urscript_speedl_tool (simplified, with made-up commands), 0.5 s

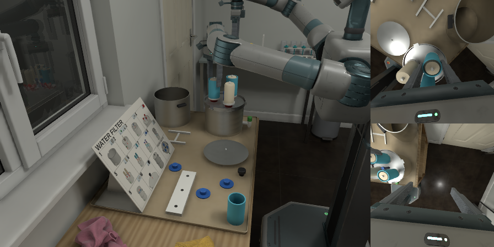R 269 386 1659, 0 100 0, 25 0 97, 128. L 132 532 1391, 0 100 0, -55 0 83, 57. Base. Camera 790, -1 48 88, 100 3 0

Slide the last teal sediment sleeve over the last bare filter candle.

right: speedl(in_tool([0.000, 0.000, 0.000, 0.00, 0.00, 0.00]), a=5)
right: rq_move(0)
left: speedl(in_tool([-0.001, 0.001, -0.015, 0.00, 0.00, 0.00]), a=5)
left: rq_move(117)
set_base([0.000, 0.000, 0.000])
